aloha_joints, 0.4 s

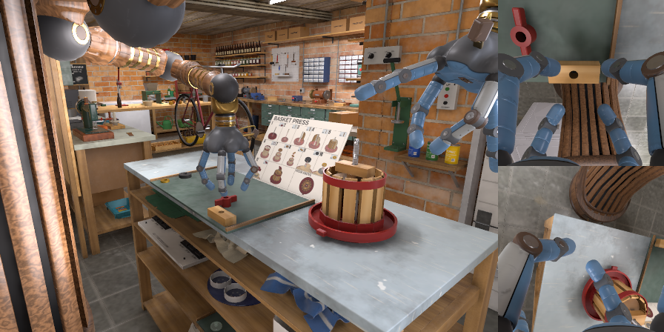R joints 83 111 -103 107 -52 90 138, 456 -497 328, -39 23 -89, 53 85 -1, 27, tips 0 -24 179, 146 0 158, 0 23 179, -146 0 157. L joints 33 83 -108 133 -108 82 54, 430 43 121, 0 0 -100, 67 -74 0, 78, tips 0 49 178, 49 0 179, 0 -48 179, -49 0 178. Torso joints 465. Base. Camera -117 -721 439, 61 74 -27, 77 -64 -2
[0.583, 1.449, -1.883, 2.323, -1.879, 1.428, 0.949, 0.40, 0.000, 0.049, 0.178, 0.049, 0.000, 0.179, 0.000, -0.048, 0.179, -0.049, 0.000, 0.178, 1.449, 1.943, -1.791, 1.872, -0.914, 1.573, 2.404, 0.14, 0.000, -0.024, 0.179, 0.146, 0.000, 0.158, 0.000, 0.023, 0.179, -0.146, 0.000, 0.157, 0.465, 0.000, 0.000, 0.000]

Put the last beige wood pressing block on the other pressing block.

[0.613, 1.402, -1.997, 2.326, -1.994, 1.386, 0.948, 0.40, 0.000, 0.049, 0.178, 0.048, 0.000, 0.179, 0.000, -0.048, 0.178, -0.049, 0.000, 0.178, 1.448, 1.942, -1.793, 1.870, -0.915, 1.573, 2.403, 0.14, 0.000, -0.023, 0.179, 0.145, 0.000, 0.158, 0.000, 0.023, 0.179, -0.146, 0.000, 0.158, 0.465, 0.000, 0.000, 0.000]
